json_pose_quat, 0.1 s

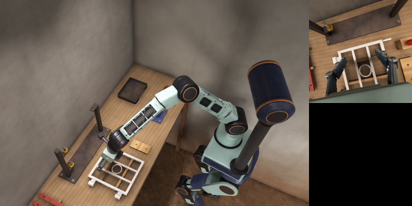R 509 434 79, 35 4 -94, 10 -99 -1, 104. Camera -7 896 1387, 30 -54 -79, -86 -51 3
{"arm": {"position": [0.509, 0.434, 0.079], "rotation": [0.012, -0.983, -0.049, -0.176], "gripper": 0.104}}

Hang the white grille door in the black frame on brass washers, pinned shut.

{"arm": {"position": [0.504, 0.433, 0.071]}}
